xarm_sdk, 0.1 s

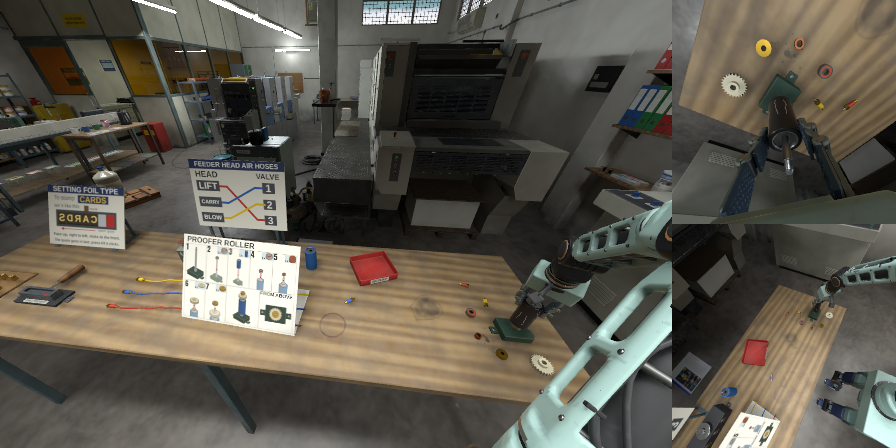R 492 -394 149, 26 -22 -94, 65 76 1, 48. Base. Camera 9 144 730, 82 9 -56, 11 -99 0
arm.set_servo_cartesian([492.2, -393.8, 149.2, 179.6, 19.9, 139.1])
arm.set_gripper_position(298)
base.move(0.0, 0.0, 0.0)

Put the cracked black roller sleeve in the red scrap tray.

arm.set_servo_cartesian([492.2, -393.7, 189.2, 179.5, 20.1, 139.1])
arm.set_gripper_position(240)
base.move(0.0, 0.1, 0.0)
